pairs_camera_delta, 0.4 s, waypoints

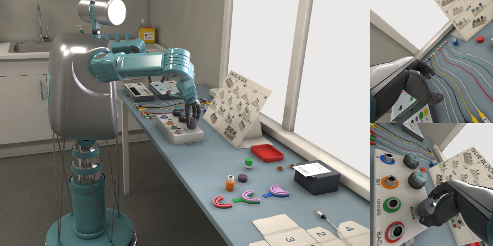R 33 -9 1769, -4 94 35, 48 -29 83, 53, tips 15 13 125, 24 80 125, 7 81 125. L -163 -242 2147, -3 93 36, -93 10 -35, 54, tips 15 -12 124, 24 -81 125, 6 -81 125. Base. Camera 716, 3 -93 -36

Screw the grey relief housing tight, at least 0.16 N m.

R: position x=+2 y=-2 z=+1 rotation rx=+1.6 ry=-24.5 rz=-9.8 grip=+1 thumb thumb_x=+0 thumb_y=+0 thumb_z=+0 index index_x=+0 index_y=+0 index_z=+0 middle middle_x=+0 middle_y=+0 middle_z=+0 | L: position x=+0 y=+0 z=+0 grip=+1 thumb thumb_x=+0 thumb_y=+0 thumb_z=+0 index index_x=+0 index_y=+0 index_z=+0 middle middle_x=+0 middle_y=+0 middle_z=+0 | base forward=+0 left=+0 turn_left=+0.0
